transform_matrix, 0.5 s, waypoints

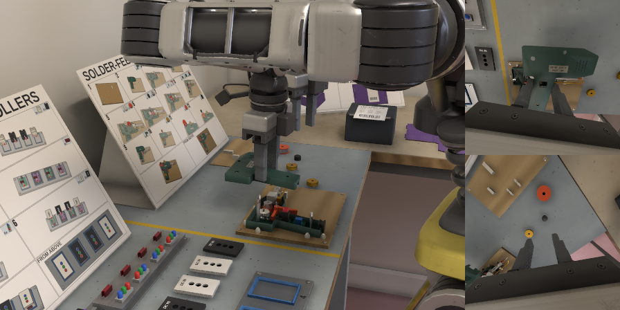R 414 -274 101, 0 0 -100, -23 -97 0, 38. L 345 -11 92, 1 -1 -100, 10 -99 1, 37. Base. Camera -163 810 495, 54 -76 -36, -82 -58 -1
right matrix: 0.973 -0.230 0.001 0.414 -0.230 -0.973 -0.004 -0.274 0.002 0.004 -1.000 0.101; gripper: 0.038
left matrix: 0.994 0.105 0.014 0.345 0.105 -0.994 -0.006 -0.011 0.013 0.007 -1.000 0.092; gripper: 0.037
base: 0.000 0.000 0.000

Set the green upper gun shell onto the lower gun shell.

left matrix: 0.995 0.099 0.016 0.279 0.098 -0.995 0.003 0.018 0.016 -0.001 -1.000 0.073; gripper: 0.030
